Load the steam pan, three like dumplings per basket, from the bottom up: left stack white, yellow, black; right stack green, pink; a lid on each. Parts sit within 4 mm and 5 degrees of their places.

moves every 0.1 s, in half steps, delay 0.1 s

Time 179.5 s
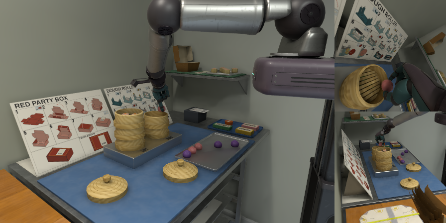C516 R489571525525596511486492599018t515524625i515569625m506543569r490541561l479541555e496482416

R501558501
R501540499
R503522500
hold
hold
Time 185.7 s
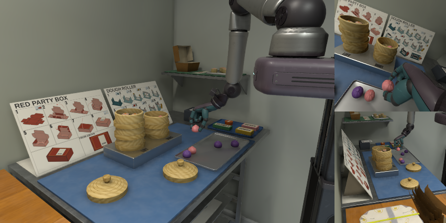C516 R529584505474595480426494567018t515523624i515570625m506543568r490541561l479540555e570453496

R423424520500452500500
R413434521500452500500
R406444523500452500500
R401454524500452500500
R399460525500454500500
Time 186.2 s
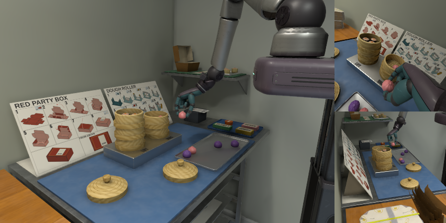C516 R511569511483595472407494535018t515524624i515569625m506543568r490541561l479540555e559441489

R396466525500454500500
R394474523500454500500
R393484525500454500500
R401508522500458500500
R420542517500468500500e452598507
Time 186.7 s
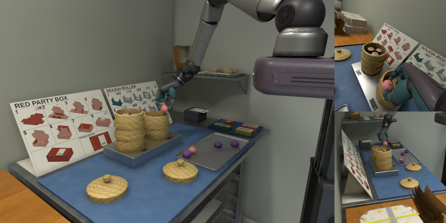C516 R491565516492595468400494506018t515524624i515569625m506543568r490541561l479540555e546446486

R448568511
R473574505501492501500
R490564502
R499552499
R501538499
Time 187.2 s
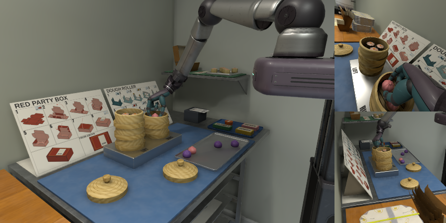C516 R482577518496595468400494495018t515524624i515569625m506543568r490541561l479540555e539464487

hold
hold
hold
hold
Ri500497500
R500496497t500501500i500499500
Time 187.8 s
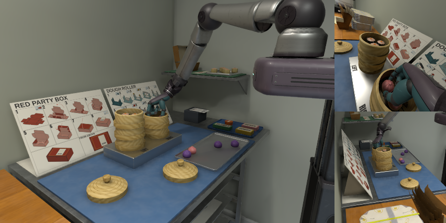C516 R482581518496595468400494495018t515524624i515569625m506543568r490541561l479540555e539468488

R500494497t500499500i500501500
R500490497t500497500i500503500
R501476499t500495500i500505500
R503456497
R513426493t500497500i500503500m500500503r500500502l500500502
